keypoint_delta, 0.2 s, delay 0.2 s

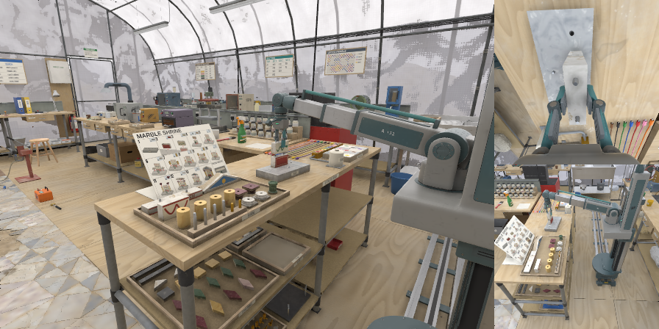R 173 276 1383, 0 100 0, -70 0 71, 30. Base. Camera 1294, 0 27 96, 100 0 0

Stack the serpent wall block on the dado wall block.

R500510499492501508507501492 B500500500
